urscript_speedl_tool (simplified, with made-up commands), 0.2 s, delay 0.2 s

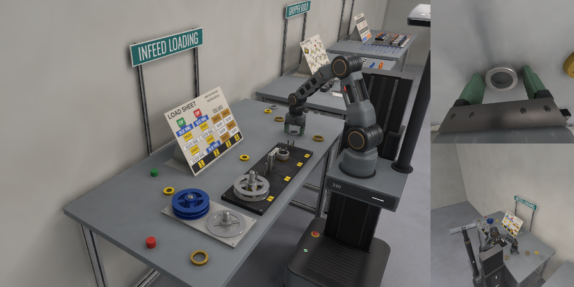R 414 810 1609, 0 100 -1, 82 -1 -57, 73. Base. Camera 824, -1 48 88, 100 1 0

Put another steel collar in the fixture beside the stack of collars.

speedl(in_tool([0.000, 0.000, 0.000, 0.00, 0.00, 0.00]), a=5)
rq_move(140)
set_base([0.000, 0.000, 0.00])
